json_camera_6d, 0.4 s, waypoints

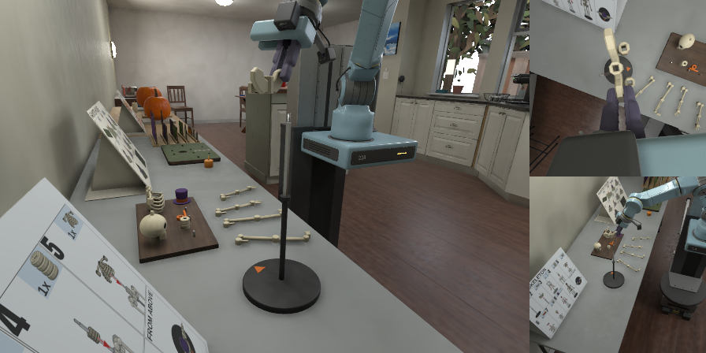R 29 -167 481, -29 95 -10, -81 -19 55, 8. Camera 363, 2 -95 -31
{"arm": {"position": [0.029, -0.167, 0.481], "rotation": [-0.505, -0.235, -0.831, -0.814, -0.190, 0.549], "gripper": 0.008}}

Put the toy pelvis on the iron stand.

{"arm": {"position": [0.062, -0.144, 0.471], "rotation": [-0.507, -0.235, -0.830, -0.813, -0.190, 0.550], "gripper": 0.000}}
